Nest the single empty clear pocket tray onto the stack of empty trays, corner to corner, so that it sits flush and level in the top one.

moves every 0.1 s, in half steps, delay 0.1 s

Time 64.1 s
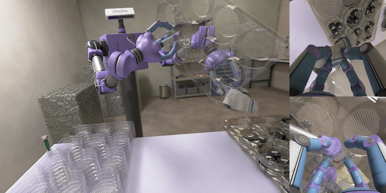C517 R532486420583466544545495411049t500466678i533500677m499534678r464499679 L591548403529586459592488538008t500516674i509500671m503488672r489501672

L501500503507502487500
L503498503507502486500
L503498503509502486500
L503498503509502486500
L503500503507502486500
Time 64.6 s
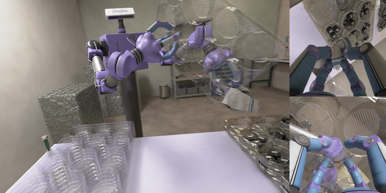C517 R532486420583466544545495411049t500466678i533501677m498534678r464499679 L592546404536586463591477535008t500516674i509500671m503488673r489501672

Rt499506498m509488495 L503502503507500487500
Rt499506498 L502504501505500491500
Rt499506498
Rt499506497
hold
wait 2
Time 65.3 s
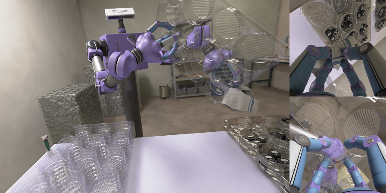C517 R532486420583466544545495411049t500466677i532501677m498534678r464499679 L592546404539585465590472533008t500516674i509500671m503488673r489501672

hold
L501504503503498492500
L503504503503496491500
L506504502503496491500
L508504503504496489500
L507504505504494489500
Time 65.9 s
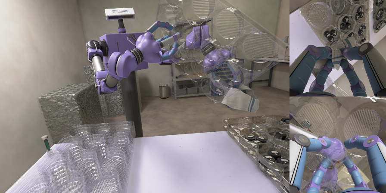C517 R532486420583466544545495411049t500466677i532501677m498534678r464499679 L593546405543584467588469535008t500516674i509500671m503488673r489501672

L507506505505494487500
L509506503505494487500
L508506503505494487500
L508506503504494489500
L505506504504496489500
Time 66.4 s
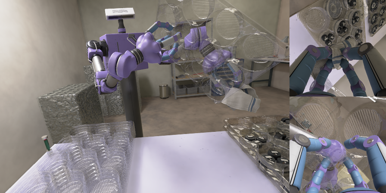C517 R532486420583466544545495411049t500466677i532501677m498534678r464499679 L594546405548582470585463537008t500515674i509499671m503488673r489500672

L505506504
hold
Li475501481r527500479
hold
hold
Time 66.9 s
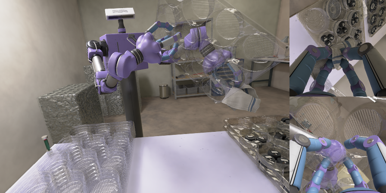C517 R532486420583466544545495411049t500466677i532501677m498534678r464499679 L595546406549582470585463537008t500515674i509499671m503488673r489500672

hold
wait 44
L503504503
L501502504
L498498506
L496496505
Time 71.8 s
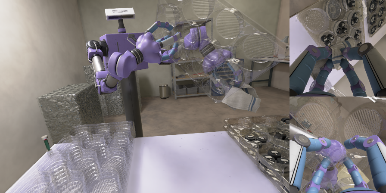C517 R532486420583466544545495411049t500466677i532501677m498534678r464499679 L595545406549582471585463537008t500515674i509499671m503488673r489500672

L494494504
L492490506
L490486505
L490486505
L490488505
